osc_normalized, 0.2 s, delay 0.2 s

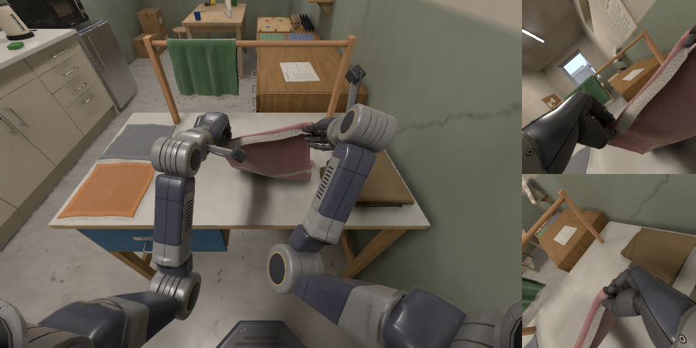R 586 -131 1093, 59 64 -49, 49 -77 -41, 0, tips 15 42 124, 22 53 126, 3 49 126, -12 47 122, -28 49 109. L 583 99 1064, 52 -9 -85, -84 15 -53, 0, tips 14 -37 124, 22 -50 126, 3 -51 126, -12 -47 121, -28 -49 109. Base. Head 0 48. Camera 113 -1 1435, 67 0 -75, 0 -100 0

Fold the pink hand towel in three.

[-0.090, 0.002, 0.003, 0.000, 0.000, 0.000, 1.00, 0.000, 0.000, 0.000, 0.000, 0.000, 0.000, 0.000, 0.000, 0.000, 0.000, 0.000, 0.000, 0.000, 0.000, 0.000, -0.092, 0.001, 0.000, 0.000, 0.000, 0.000, 0.99, 0.000, 0.000, 0.000, 0.000, 0.000, 0.000, 0.000, 0.000, 0.000, 0.000, 0.000, 0.000, 0.000, 0.000, 0.000, 0.089, -0.004, 0.000, 0.000, 0.000]
